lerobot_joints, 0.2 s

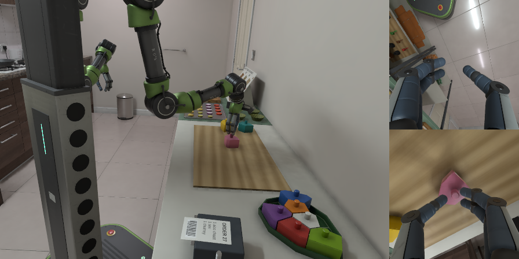R joints 22 5 101 18 -77 149, 507 -365 925, -10 -1 -99, -98 -17 10, 22, tips 0 -21 145, 12 19 146, -12 18 146. L joints 28 -6 128 -34 -107 -122, 348 414 1012, 2 -10 -99, -18 98 -10, 31, tips 0 25 146, 12 -24 146, -12 -24 146. Torso joints 725. Base. Camera -536 -914 1353, 75 56 -35, 61 -79 6
{"right_j1.pos": 22.1, "right_j2.pos": 4.9, "right_j3.pos": 101.2, "right_j4.pos": 17.8, "right_j5.pos": -76.9, "right_j6.pos": 149.0, "right_grip.pos": 18, "right_thumb_x.pos": 0.0, "right_thumb_y.pos": -20.8, "right_thumb_z.pos": 145.1, "right_index_x.pos": 11.5, "right_index_y.pos": 18.9, "right_index_z.pos": 146.4, "right_middle_x.pos": -11.5, "right_middle_y.pos": 18.5, "right_middle_z.pos": 146.4, "left_j1.pos": 28.2, "left_j2.pos": -5.7, "left_j3.pos": 128.0, "left_j4.pos": -33.7, "left_j5.pos": -107.0, "left_j6.pos": -122.4, "left_grip.pos": 25, "left_thumb_x.pos": 0.0, "left_thumb_y.pos": 24.8, "left_thumb_z.pos": 145.5, "left_index_x.pos": 11.5, "left_index_y.pos": -23.6, "left_index_z.pos": 146.4, "left_middle_x.pos": -11.5, "left_middle_y.pos": -23.8, "left_middle_z.pos": 146.2, "t1.pos": 725.4, "forward.pos": 0.0, "left.pos": 0.0, "turn_left.pos": 0.0}

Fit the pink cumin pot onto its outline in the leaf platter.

{"right_j1.pos": 22.1, "right_j2.pos": 4.4, "right_j3.pos": 99.6, "right_j4.pos": 18.1, "right_j5.pos": -74.9, "right_j6.pos": 148.3, "right_grip.pos": 11, "right_thumb_x.pos": 0.0, "right_thumb_y.pos": -16.7, "right_thumb_z.pos": 145.1, "right_index_x.pos": 11.5, "right_index_y.pos": 13.8, "right_index_z.pos": 146.5, "right_middle_x.pos": -11.5, "right_middle_y.pos": 13.4, "right_middle_z.pos": 146.5, "left_j1.pos": 28.2, "left_j2.pos": -5.7, "left_j3.pos": 128.0, "left_j4.pos": -33.7, "left_j5.pos": -107.0, "left_j6.pos": -122.4, "left_grip.pos": 25, "left_thumb_x.pos": 0.0, "left_thumb_y.pos": 25.5, "left_thumb_z.pos": 145.3, "left_index_x.pos": 11.5, "left_index_y.pos": -23.9, "left_index_z.pos": 146.4, "left_middle_x.pos": -11.5, "left_middle_y.pos": -23.6, "left_middle_z.pos": 146.1, "t1.pos": 725.4, "forward.pos": 0.0, "left.pos": 0.0, "turn_left.pos": 0.0}
